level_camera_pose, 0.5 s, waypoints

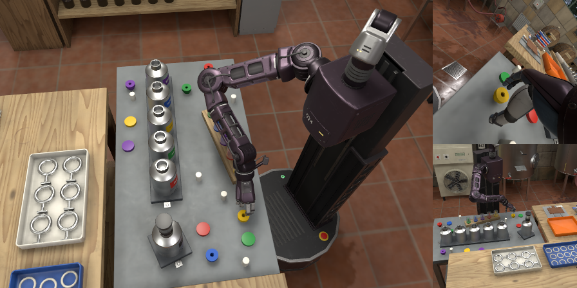R 150 1183 494, 0 100 0, 12 0 -99, 64, tips 13 1 104, 20 77 105, 5 77 105, -8 34 56, -18 33 50. Base. Camera 1250, 3 85 53, 100 -4 0
R538796374500600500512500401064t500500500i500500500m500500500r500500500l500500500 B500500500

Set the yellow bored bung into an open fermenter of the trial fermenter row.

R535795364500600500511500401063l500500501
